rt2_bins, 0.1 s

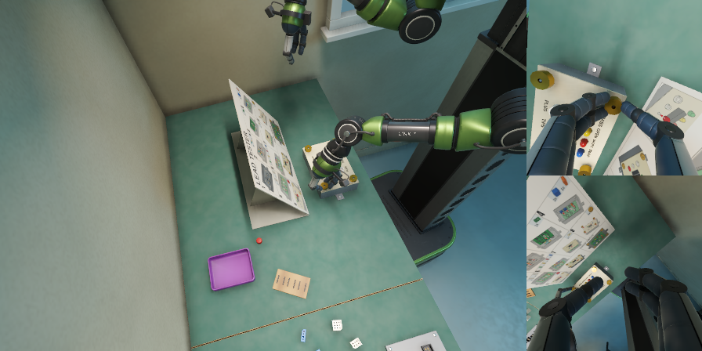R 393 -331 347, 0 0 -100, -74 -68 0, 29, tips 0 -24 145, 12 23 146, -12 23 147. L 430 -33 66, -2 1 -100, 99 13 -2, 15, tips 0 17 145, 12 -14 147, -12 -15 146. Base. Camera 724 365 926, -13 -51 -85, -92 38 -9

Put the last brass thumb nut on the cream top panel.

0 128 128 128 128 128 128 196 128 128 128 128 128 128 128 128 128 128 128 128 128 128 127 255 128 133 130 128 124 130 128 125 129 128 128 128
